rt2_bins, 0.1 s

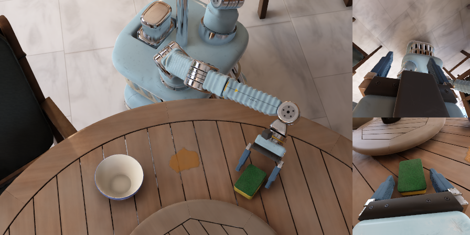R 597 -530 27, 1 -89 -46, -100 -1 0, 94. L 425 202 129, 0 0 -100, 0 -100 0, 94. Camera 844 -1316 1686, -29 43 -86, 82 57 0

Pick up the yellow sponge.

0 128 127 128 128 128 128 0 128 128 128 128 128 128 0
